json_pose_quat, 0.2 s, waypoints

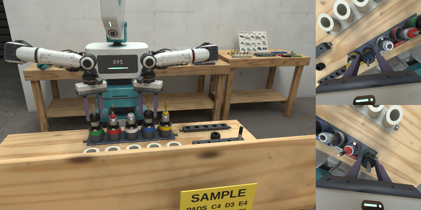R 335 -118 133, 0 0 -100, 39 -92 0, 50. L 332 136 132, 0 0 -100, -36 -93 0, 59. Base. Camera 1347 31 611, -91 14 -39, 14 99 1
{"right": {"position": [0.335, -0.118, 0.133], "rotation": [0.002, 0.980, 0.199, 0.001], "gripper": 0.050}, "left": {"position": [0.332, 0.136, 0.132], "rotation": [0.000, -0.983, 0.184, 0.002], "gripper": 0.059}, "base": [0.000, 0.000, 0.000]}

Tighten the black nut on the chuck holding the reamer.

{"right": {"position": [0.335, -0.117, 0.133], "rotation": [0.002, 0.999, -0.035, 0.001], "gripper": 0.039}, "left": {"rotation": [0.000, -0.999, -0.050, 0.001]}}
